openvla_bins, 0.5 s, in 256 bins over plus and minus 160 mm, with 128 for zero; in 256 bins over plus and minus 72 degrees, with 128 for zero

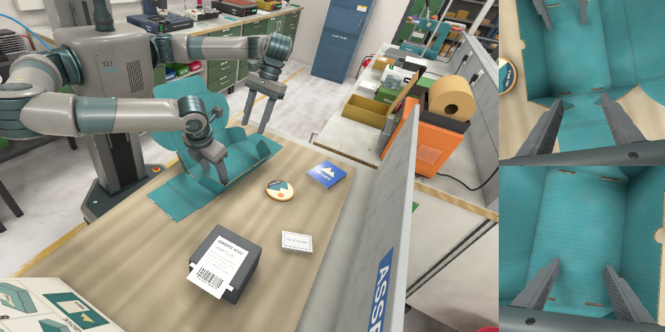R -109 23 819, 11 56 82, 77 48 -43, 70. L 12 -138 886, -29 85 44, -76 -48 43, 60. Base. Camera 584, 12 -76 -64

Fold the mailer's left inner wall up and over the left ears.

128 128 128 128 128 128 139 124 133 133 143 138 119 246 128 128 128
